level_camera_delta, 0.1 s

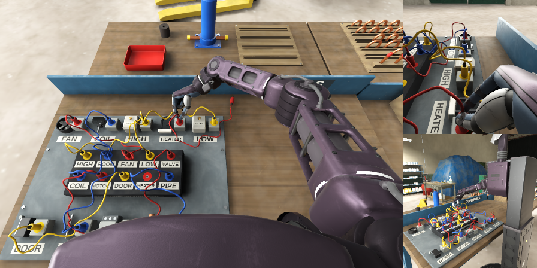R -79 527 352, -23 77 -59, -93 0 36, 0, tips 13 29 105, 14 44 105, 6 36 55, -8 33 50, -18 34 45. Base. Head 0 62. Camera 612, 0 88 47, 100 0 0

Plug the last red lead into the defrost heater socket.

R499505501500500500501t501513496i502488495m500500499r500501499l500501498 B500500500 E501500
